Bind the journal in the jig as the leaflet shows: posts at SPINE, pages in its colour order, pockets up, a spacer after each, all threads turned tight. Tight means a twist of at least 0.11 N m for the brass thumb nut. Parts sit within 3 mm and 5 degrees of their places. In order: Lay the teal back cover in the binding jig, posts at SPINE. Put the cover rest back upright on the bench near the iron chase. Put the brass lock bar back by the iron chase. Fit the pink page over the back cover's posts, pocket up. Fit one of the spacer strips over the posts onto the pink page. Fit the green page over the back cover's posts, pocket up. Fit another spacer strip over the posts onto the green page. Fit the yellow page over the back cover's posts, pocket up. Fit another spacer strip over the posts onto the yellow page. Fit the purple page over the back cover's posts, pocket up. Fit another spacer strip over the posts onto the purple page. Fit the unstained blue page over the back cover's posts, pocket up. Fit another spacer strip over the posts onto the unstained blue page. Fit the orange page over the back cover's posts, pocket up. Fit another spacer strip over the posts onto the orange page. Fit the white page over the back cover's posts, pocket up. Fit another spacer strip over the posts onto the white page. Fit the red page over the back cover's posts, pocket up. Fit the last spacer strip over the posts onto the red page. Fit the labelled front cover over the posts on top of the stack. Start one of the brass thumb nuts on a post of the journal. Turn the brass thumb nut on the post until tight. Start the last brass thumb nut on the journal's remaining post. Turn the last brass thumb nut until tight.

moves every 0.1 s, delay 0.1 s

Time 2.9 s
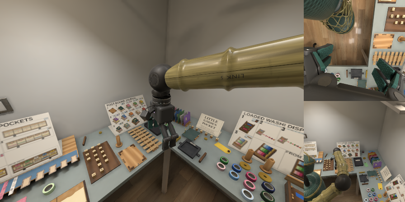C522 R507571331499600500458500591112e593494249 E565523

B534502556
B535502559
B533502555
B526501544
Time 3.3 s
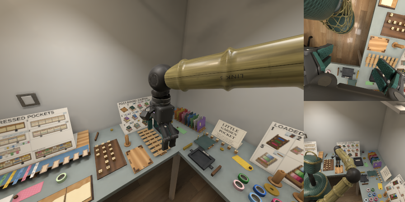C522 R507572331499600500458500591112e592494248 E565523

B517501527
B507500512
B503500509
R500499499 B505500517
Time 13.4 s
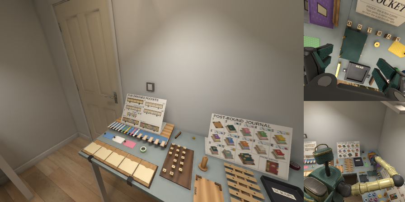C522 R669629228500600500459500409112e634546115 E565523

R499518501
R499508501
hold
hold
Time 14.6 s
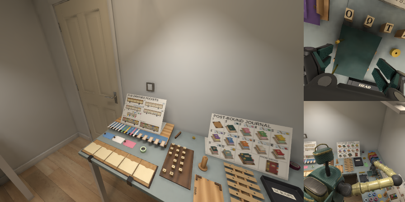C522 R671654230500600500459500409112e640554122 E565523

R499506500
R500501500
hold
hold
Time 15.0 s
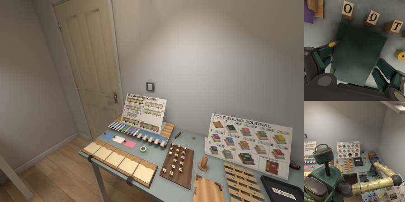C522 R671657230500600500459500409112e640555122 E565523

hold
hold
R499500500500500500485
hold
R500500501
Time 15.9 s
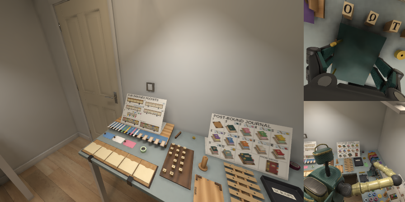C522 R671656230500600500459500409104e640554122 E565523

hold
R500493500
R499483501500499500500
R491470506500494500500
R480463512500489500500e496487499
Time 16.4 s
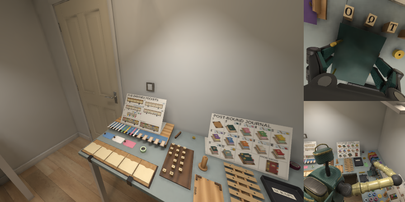C522 R670652230500600500460500408104e639551121 E565523

R466466523500483500500e500487507
R453475532500480501500e505486519
R446484538500479501500e508483528
R444489541500480502500e511485535
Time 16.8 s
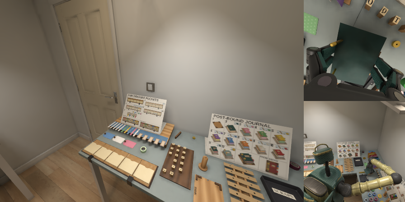C522 R654639241500600500485500401104e640545128 E565523

R444492542500480502500e513488541
R445494543501480501500e512488546
R446495545501480501500e512489551
R446495546501481501500e510489556
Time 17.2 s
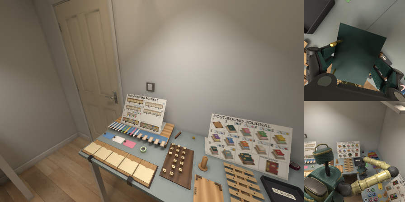C522 R630636259499600500515500401104e645539148 E565523

R447495547501481501500e508489560
R448496547501480501500e506491563
R449497549501480501500e503494567
R449499550501480501500e500496568
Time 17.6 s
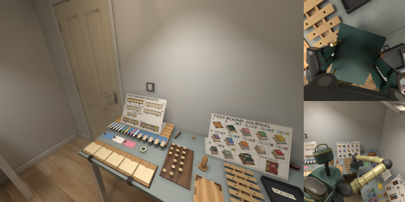C522 R608633278499600498543499410104e647533177 E565523

R449503552503479502500e499504565
R452505551504479502500e497508562
R455506550503478501500e492509565
R454507550502477500500e488510568
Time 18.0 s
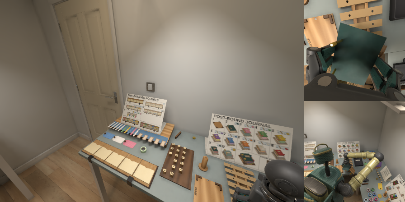C522 R587633299499600499569500427104e644534207 E565523

R461517546501477499500e488515562
R471526536501479499500e490519551
R485527520501486500500e496520531
R495521507501494501500
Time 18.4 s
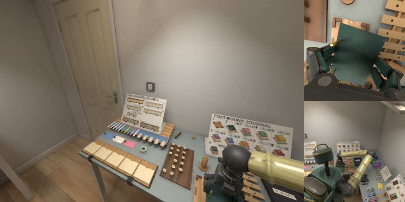C522 R572642316500600499588499453104e640541228 E565523

R500511501501498500500
hold
R500500500500500500500
hold
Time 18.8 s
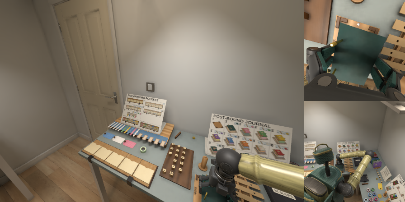C522 R572646317500600500590500456104e641543229 E565523

R501501501
R499506503500499500500
R496512506
R496518508501499500500e499513511
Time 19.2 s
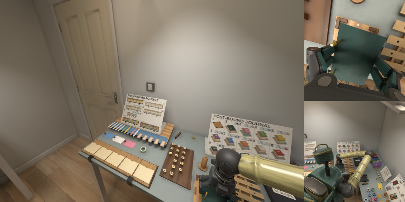C522 R571648318500600500590500457104e640544232 E565523

R497521508501498500500e501516510
R497520504
R498515502
R499511501
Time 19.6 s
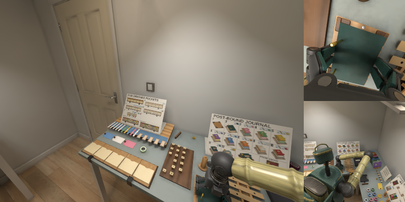C522 R570656321499600500591501459104e640550236 E565523

R501507500
hold
R500502500501500501500
hold
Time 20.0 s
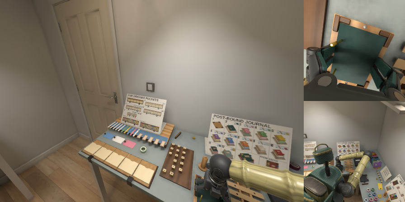C522 R570658321500600500591500458104e640550237 E565523

hold
R500502500501500501510
hold
hold
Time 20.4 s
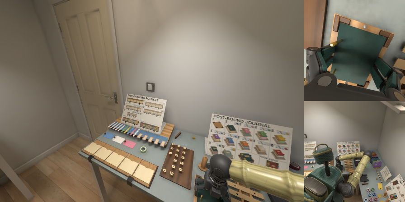C522 R570659321500600500591500458112e640550236 E565523

hold
R500496500
R500489500
R500479500e500490493
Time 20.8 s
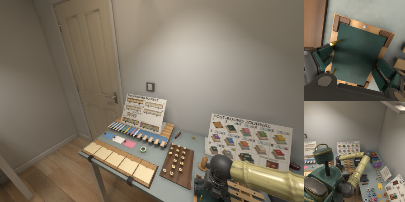C522 R570657321499600501591501458112e640549235 E565523

R499468500e499485491
R500461499e498480489
R500459500e497477489
R500465500e498482490
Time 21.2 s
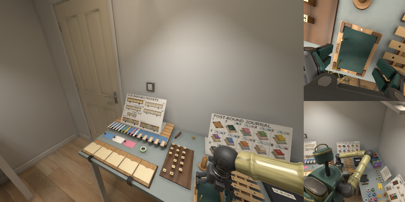C522 R570641321499600501591501458112e640541231 E565523

R500475500e498489494
R500485500e499494497
hold
R499499501
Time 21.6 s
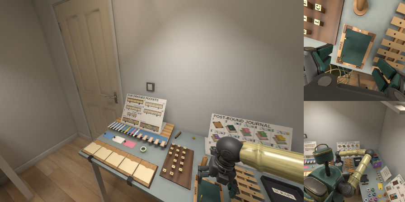C522 R570634321499600501591501458112e639538229 E565523

hold
hold
B500500504
B500500516
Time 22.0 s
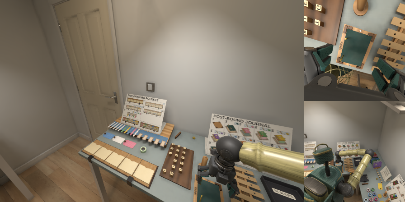C522 R570634321499600501591501458112e639538229 E565523

B500500533
B500500549
R498500501 B500500561
B500500566
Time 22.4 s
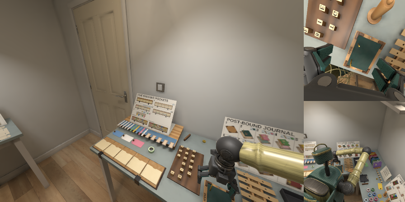C522 R570634321499600501591502458112e639538229 E565523

R499500501 B500500566
B500500560
B500500551
R500500499 B500500536
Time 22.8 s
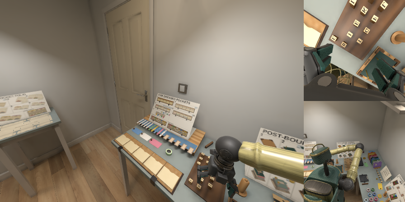C522 R570634321499600501591501458112e639538229 E565523

B500500519
R501499499
R502499498
R501500499
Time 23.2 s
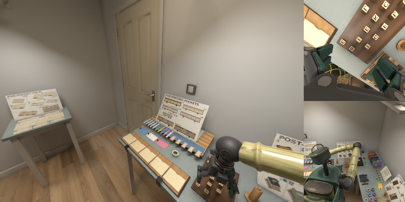C522 R570634321499600501591501458112e639538229 E565523

hold
hold
hold
E497500
E483501
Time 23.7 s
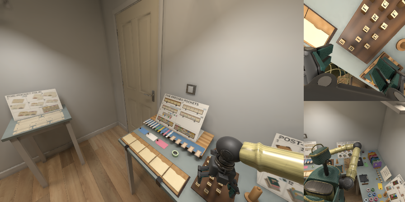C522 R570634321499600501591501458112e639538229 E565523

E458503
E428506
E398508
E372510
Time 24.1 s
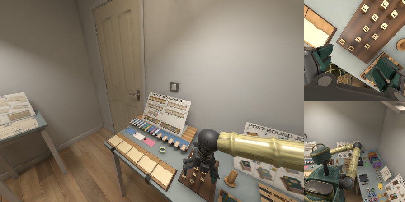C524 R545634336499600500598501482112e634537264 E550524

E352512
E339513
E335513
E340512
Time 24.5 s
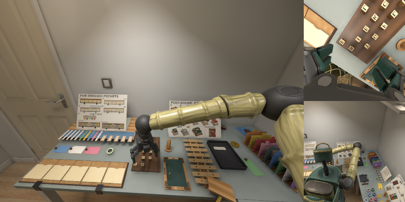C527 R469633341499600500588501547112e584536340 E512527

E352511
E372510
E399508
E430505
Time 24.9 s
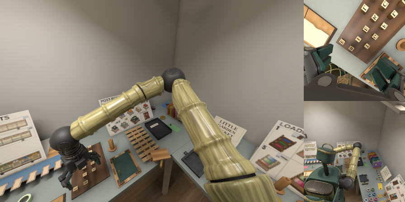C529 R411632306499600499548501588112e508535368 E479529

hold
hold
hold
hold
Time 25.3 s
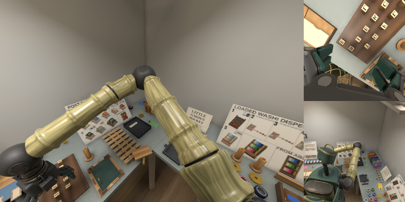C530 R402631293499600499536501593112e489535368 E471530

hold
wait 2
R500492500500500500483
R501483501499501500500
R506472504494508502500e524495509
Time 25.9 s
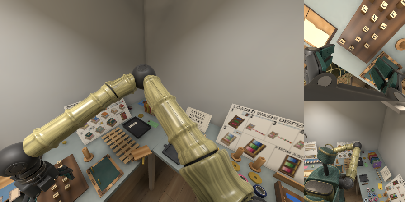C530 R402628293499600498536502593094e491533368 E471530

R513465510488515504500e545498519
R523468520482520507500e568487520
R531476525478522508500e583478516
R536483527476522508500e591481512
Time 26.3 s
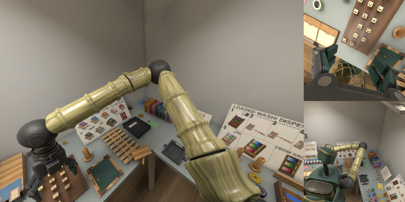C530 R411615300487596477558526577095e517528375 E471530

R539487530474521507500e593490509
R542491533474521505500e592500506
R545493535474521503500e590507501
R546495535474521501500e587513497
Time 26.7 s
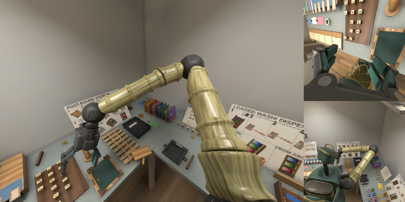C530 R428611314467580450574554540095e556526377 E471530

R546497535475520499500e579513492
R546498534477519497500e573515488
R548499534477519495500e574525486
R551500535477520493500e575533483
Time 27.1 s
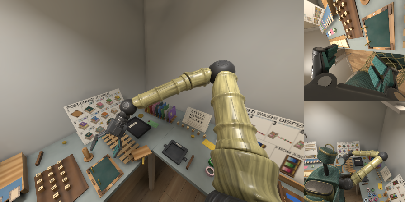C530 R446609327454563438581559500095e582531374 E471530

R554502536478521490500
R554503536480522487500
R551504532484523484500
R548505529487523483500
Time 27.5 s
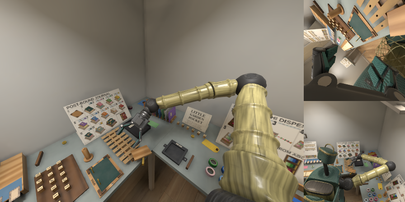C530 R471610344440552439580537452095e619545360 E471530

R546508527490524482500e549517464
R543513525493525481500e546530466
R540518523495526480500e543539468
R532527518497525481500e533534474
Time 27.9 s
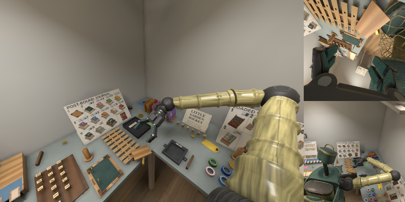C530 R490616355435562456562509422095e640558345 E471530

R522534512499522485500
R511531506500514490500
R504522502500506495500
R500512501
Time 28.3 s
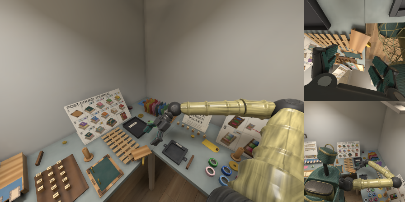C530 R496628358436570469544500410095e646564341 E471530

hold
hold
hold
hold
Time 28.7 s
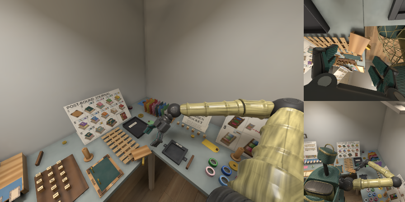C530 R496629358437571469544500410095e645564341 E471530

hold
R498500499
hold
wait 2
R498508499497499500500
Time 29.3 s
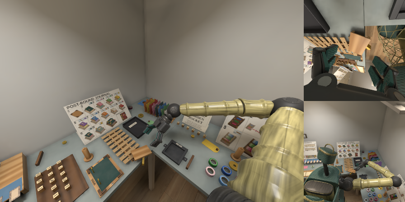C530 R496629358437571469544500410095e645563341 E471530

R495518497493497500500
R491528496490495499500
R490532495490495499500
R490529495493496499500
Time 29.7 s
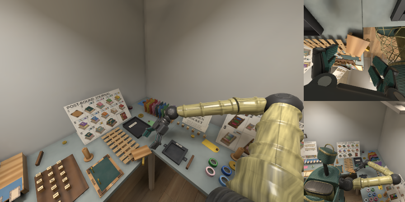C530 R493638357439567458549490413095e636558350 E471530

R492523494496498499500
R493517494
R494512495
R496506496
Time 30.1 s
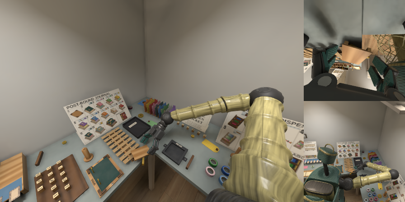C530 R490647354441565453551484415095e629557356 E471530

hold
hold
hold
R500500500500500500475
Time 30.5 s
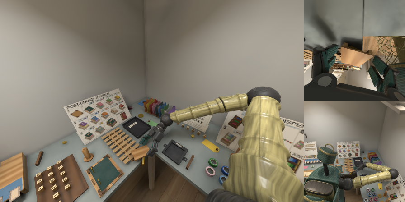C530 R489648354441565453551485415095e629557357 E471530

hold
hold
hold
hold
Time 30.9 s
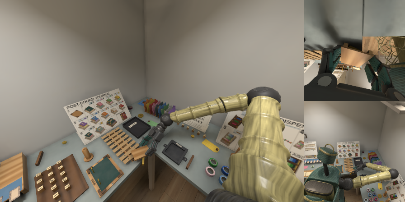C530 R489648354441565453551485415075e629557357 E471530

R499499500500500500494
hold
hold
R500500499
hold
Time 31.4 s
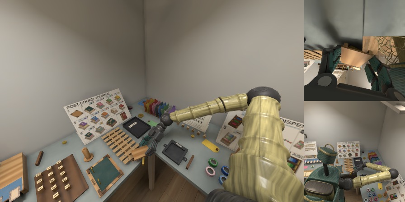C530 R489648354441565453551485415075e629557357 E471530

hold
R500496500
R500491500
R500483499
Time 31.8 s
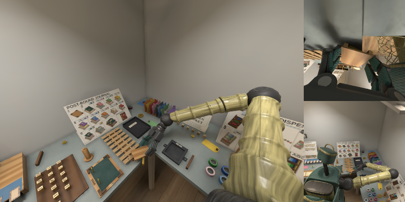C530 R489647354441565453551485415075e629557356 E471530

R499475499
R499468500
R499467500
R499473500
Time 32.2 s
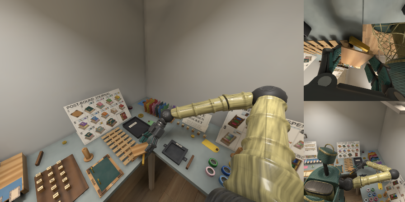C530 R489636354441566453550485415075e633554352 E471530

R500482499
R500491499e504504497
hold
hold
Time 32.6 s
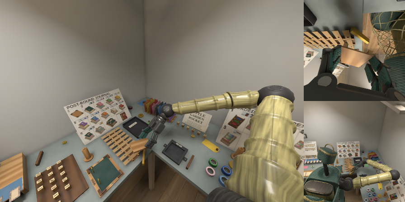C530 R490629354441566453551485415075e634554351 E471530

R499500500
R499499500
R499492500
R500484501501499498500
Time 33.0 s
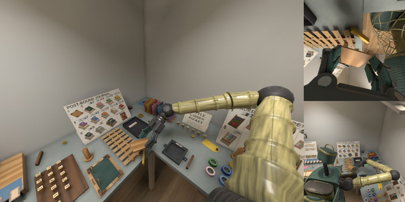C530 R489628354441565453551485415075e634554351 E471530

R503477506505497488500
R505473514508494476500e467447511
R507475522511490467500e451446520
R509480529514487463500e444458526
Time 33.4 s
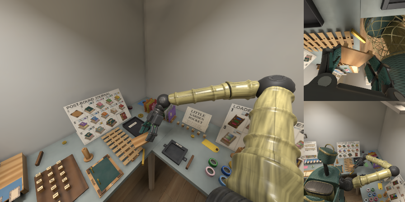C530 R492618360467584457552478418075e623537355 E471530

R510486532517487464500e440461524
R511491533519488465500e434453517
R510497531522491466500e431447509
R507502528525494468500e428448503
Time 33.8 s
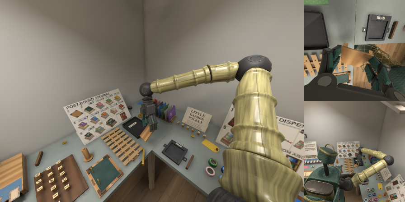C530 R497614374520596480553473420075e597519362 E471530

R506509524528497470500e424454501
R506517520529501473500e421463501
R504523515529505476500e418474503
R503530508526507479500e416488506
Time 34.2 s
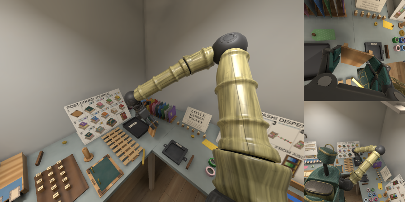C530 R500620383557581516543488411075e564503363 E471530

R501533504521506484500e424501508
R501528501512504491500e452508508
R500518500e480509507
R501508499
